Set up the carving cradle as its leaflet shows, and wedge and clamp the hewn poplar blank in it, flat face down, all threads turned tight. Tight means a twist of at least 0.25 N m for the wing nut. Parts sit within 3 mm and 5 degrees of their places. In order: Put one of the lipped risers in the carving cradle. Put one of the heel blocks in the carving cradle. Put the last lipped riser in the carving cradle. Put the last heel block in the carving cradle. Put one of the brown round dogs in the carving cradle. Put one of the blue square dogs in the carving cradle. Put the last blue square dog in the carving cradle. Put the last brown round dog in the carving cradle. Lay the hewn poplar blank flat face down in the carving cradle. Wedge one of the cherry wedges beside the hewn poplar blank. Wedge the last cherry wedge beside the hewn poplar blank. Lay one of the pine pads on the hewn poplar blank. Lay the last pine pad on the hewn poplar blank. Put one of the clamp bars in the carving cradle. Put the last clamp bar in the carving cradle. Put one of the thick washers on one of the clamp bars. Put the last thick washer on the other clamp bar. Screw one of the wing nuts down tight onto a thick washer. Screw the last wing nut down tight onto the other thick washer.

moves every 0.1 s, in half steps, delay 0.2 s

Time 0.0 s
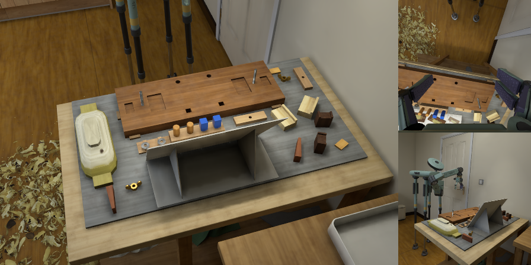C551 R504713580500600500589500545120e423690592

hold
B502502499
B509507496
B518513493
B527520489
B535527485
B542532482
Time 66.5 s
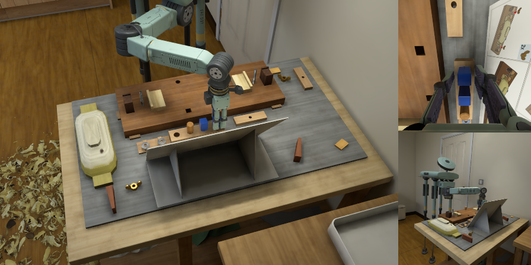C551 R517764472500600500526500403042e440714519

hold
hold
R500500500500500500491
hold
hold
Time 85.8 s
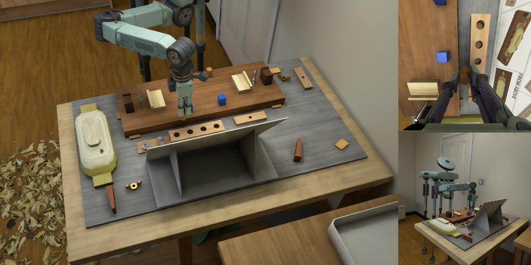C551 R486752477500600499527499404022e420711534

R465492617
R483492620
R499494620
R510498617
R514506609504500500500
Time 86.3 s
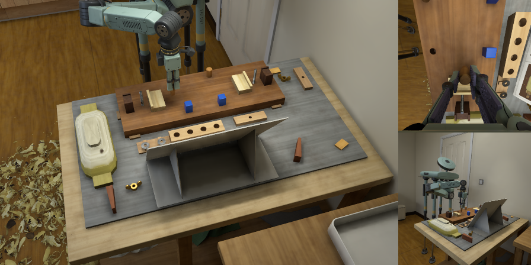C551 R477749507500600499527499404022e404710554

R512518586
R509528557
R505524528
R502514510
R501506502
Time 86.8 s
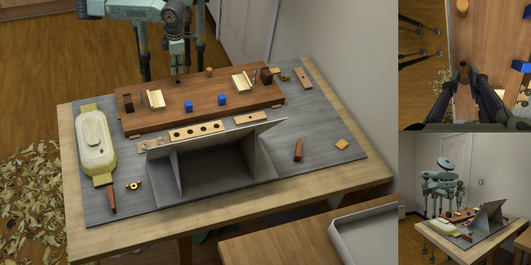C551 R479753528500600500527500404022e399711564

hold
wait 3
R502502499
R503506501
R505508502498500501500
R505508502
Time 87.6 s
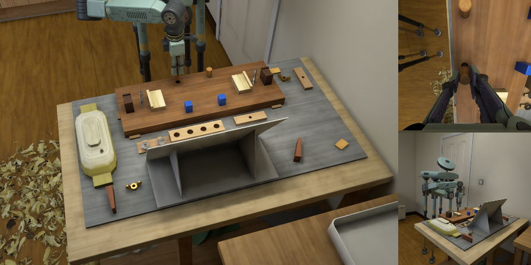C551 R479754529500600500527500404022e398712564

R505508502
R503510501
R500510500
R500510500
R500510500
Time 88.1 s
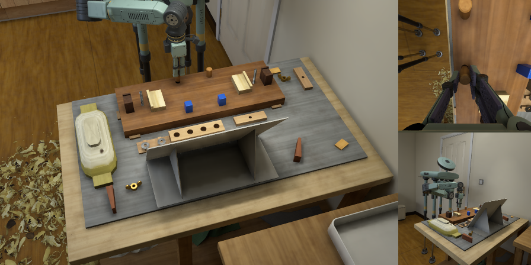C551 R481757529500600500527500404022e399712563

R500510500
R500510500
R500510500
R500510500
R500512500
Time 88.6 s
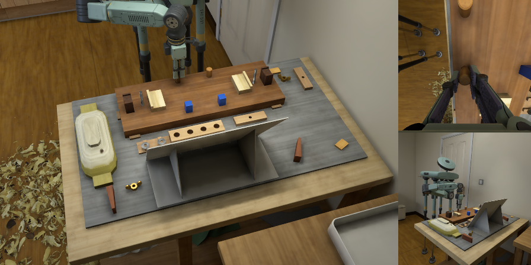C551 R481759529500600500527500404022e398713563

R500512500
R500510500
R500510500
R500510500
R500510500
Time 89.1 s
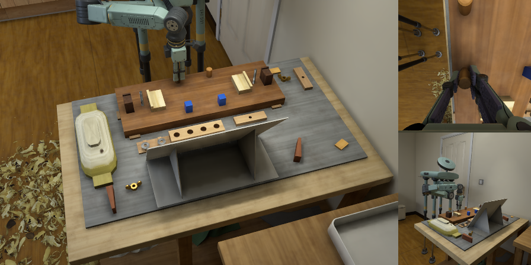C551 R481762529500600500527500404022e398715563

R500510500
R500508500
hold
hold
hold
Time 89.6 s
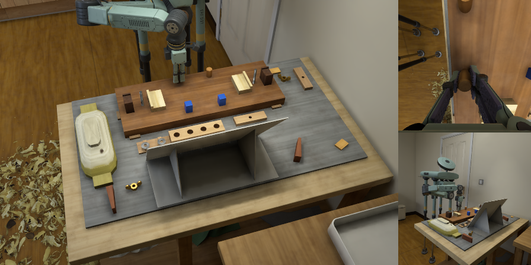C551 R481765529500600500527500404021e398716563

R500502500
R500506500
R500510500
R500510500
R500508500
R501508502
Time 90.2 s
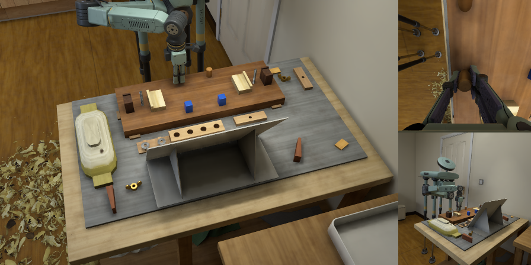C551 R480766529500600500527500404021e398716563

R501508502
hold
hold
R502500499
hold
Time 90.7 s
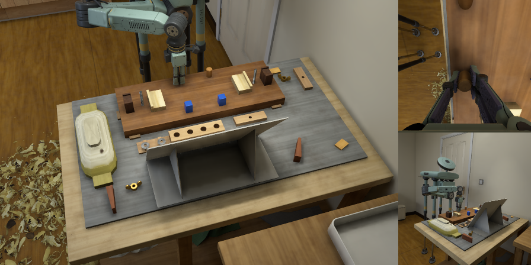C551 R480768529500600500527500404021e397717563

R502500499500500500510
hold
hold
hold
hold
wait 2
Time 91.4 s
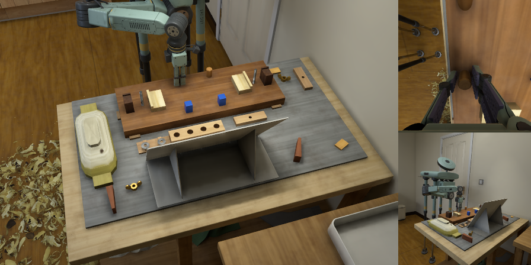C551 R481768529500600500527500404032e398717563

hold
R500480500
R497458499
R494432496500504500500
R488422488500508500534
R466426466500520500500
R444438445502534499500
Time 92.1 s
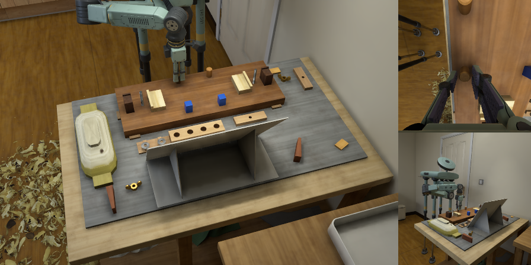C551 R480760529500600499526499404032e398714564

R427460429502546499500
R419478421500550500500
R415490417500552500500e499486518
R411494414499554503500
R411496414499554503500
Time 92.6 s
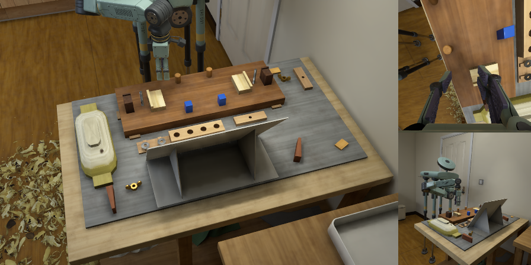C551 R466746515501600500496500400060e397709569

R415496417499552503500
R414496415498552501500
R415496417498552501500
R413498417499552503500
R415498417499552503500
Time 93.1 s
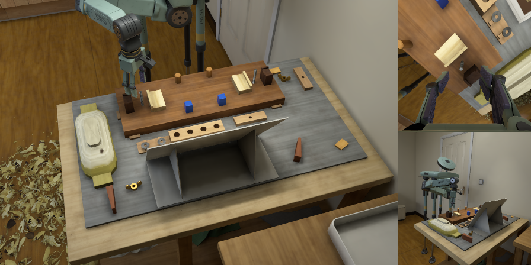C551 R444745493501600501451501413066e399706568

R414498415497552503500
R414498415497552503500
R421504421499550503500
R425510425498546501500
R443522442496536502500
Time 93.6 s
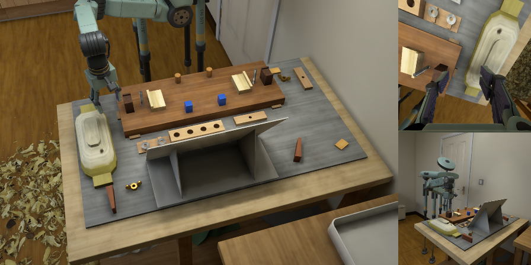C551 R421744472501600501417501444066e404704557

R459530459497524503500
R477526477499514503500
R492514491
R499506498
hold
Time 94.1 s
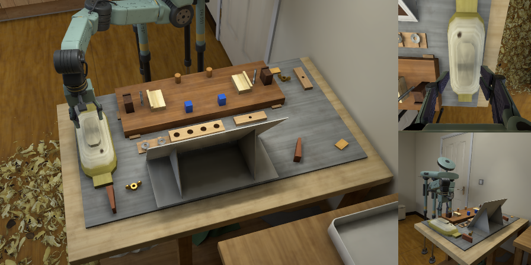C551 R408748459501600501405501470066e410708546

hold
hold
hold
R502518499498500501500
R501534497
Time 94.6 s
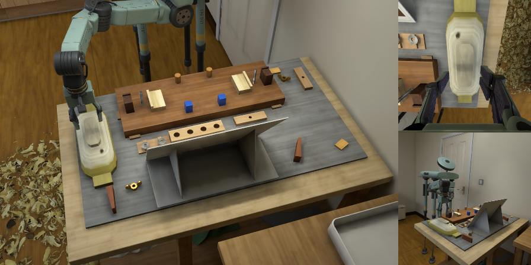C551 R408749459500600500405500470066e410708546

R499548498
R500548496500498500500
R501546497
R501536497
R500520500498500501500
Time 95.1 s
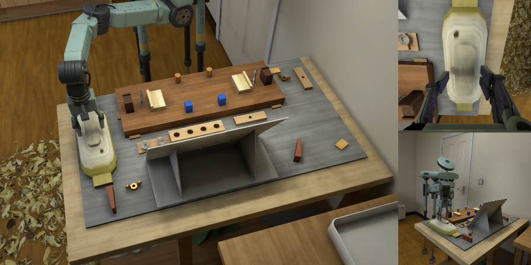C551 R408759458500600500405500470066e408712547

hold
hold
R500500500500500500467
hold
hold
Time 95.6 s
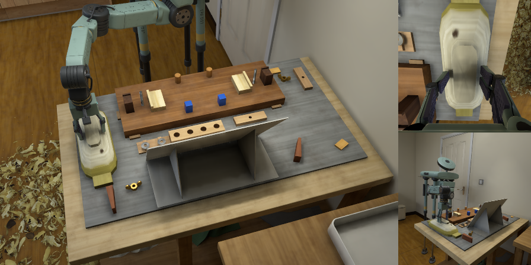C551 R408763458500600499405499469066e407714548

hold
hold
hold
hold
hold
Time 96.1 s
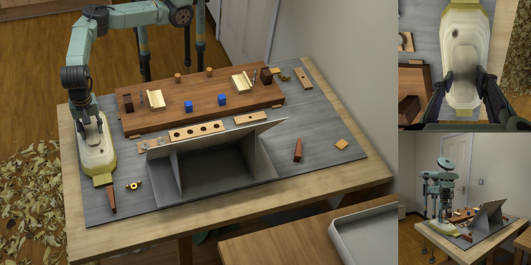C551 R408763458500600499405499470046e407714548

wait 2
R500496500
R500490500
R500484500
R500478500
R500474500
R501474502
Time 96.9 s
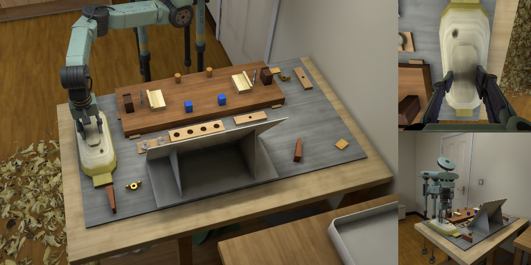C551 R408762458500600499405500469045e407714548

R501480502
R501476502
hold
hold
R501480502
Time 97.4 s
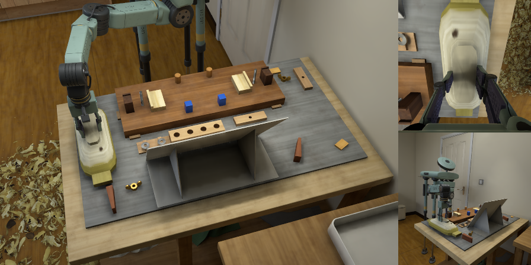C551 R408759458500600499405500469045e407713548

R501470502
R503456501
R503444503
R506432504500498500500
R511420506500494500500
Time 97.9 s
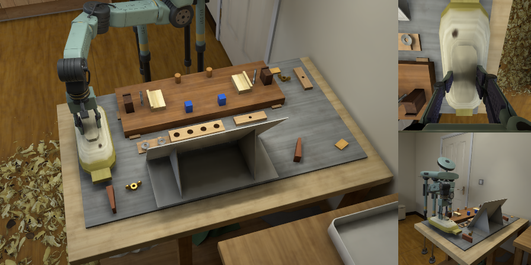C551 R408754458500600499405500469045e408711547

R523412512500490500500
R533410516498486501500
R544420523498480501500
R556434529500474500500
R567452535501470502500
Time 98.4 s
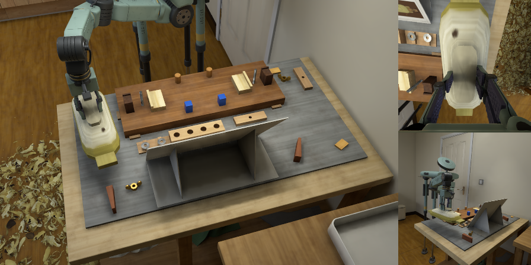C551 R413736460500600499408500461045e412702547

R577466539500466500500
R583478541500464500500
R585486542502462499500
R588490543502460499500
R587490541502462499500
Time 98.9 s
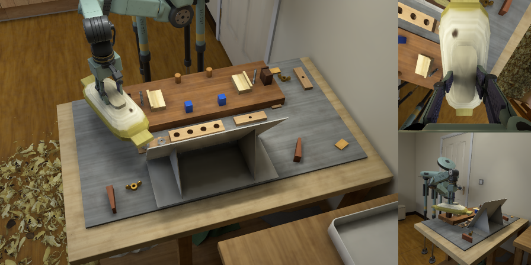C551 R432728469499600499423499436045e411697552

R587490541502462499500
R587490541501462497500
R585492542499460498500
R585492542500462500500
R588490543500460500500
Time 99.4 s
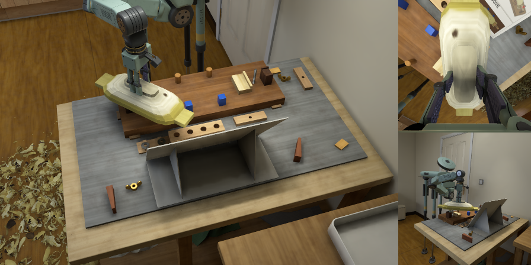C551 R455728480500600500451500413045e411696553

R588488543502460499500
R588490543502460499500
R585490542500462500500
R585492542500462500500
R588494543500460500500
